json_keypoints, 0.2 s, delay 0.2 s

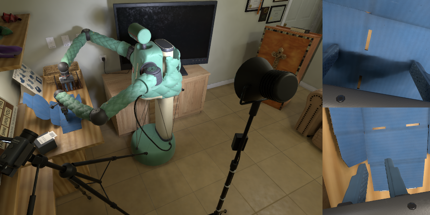R 726 -209 250, 2 14 -99, 99 16 4, 27. L 791 35 143, 0 0 -100, 3 -100 0, 110. Base. Camera 620 1564 1247, -33 -72 -61, -91 41 1
{"right": {"points": [723.8, -226.3, 368.4, 703.1, -212.7, 248.7, 749.5, -205.3, 250.7]}, "left": {"points": [791.0, 35.6, 263.1, 793.2, -29.7, 143.4, 789.5, 100.1, 142.9]}, "base": [0.0, 0.0, 0.000]}

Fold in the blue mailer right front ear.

{"right": {"points": [678.5, -201.4, 351.1, 665.6, -196.4, 230.1, 704.2, -181.5, 233.7]}, "left": {"points": [789.8, 37.0, 245.4, 791.9, -28.2, 125.5, 788.2, 101.8, 125.3]}, "base": [0.0, 0.1, 0.000]}
